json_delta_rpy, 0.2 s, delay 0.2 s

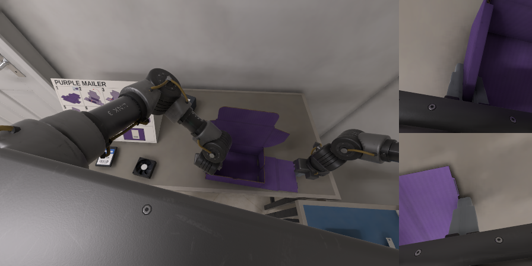R 432 -365 814, 2 -1 -100, 8 -100 1, 0. L 393 41 824, 37 4 -93, 8 -100 -1, 9. Base. Camera 114 15 1551, 49 12 -86, 24 -97 0

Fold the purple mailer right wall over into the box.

{"right": {"position": {"x": -0.6, "y": 6.7, "z": 17.6}}, "left": {"grip": 0.00}}
